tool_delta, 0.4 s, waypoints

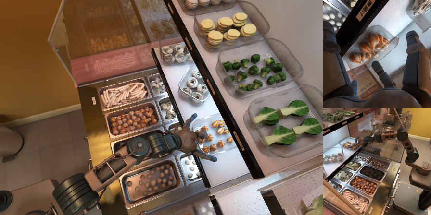R 244 799 234, 83 47 29, 45 -88 15, 101, tips 0 -126 136, 104 0 152, 0 -7 144, -104 0 152. Camera 879, 6 91 42, 100 -7 0

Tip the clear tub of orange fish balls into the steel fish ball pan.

R500461514500500500499t500500499i500500500m500499500r500500500
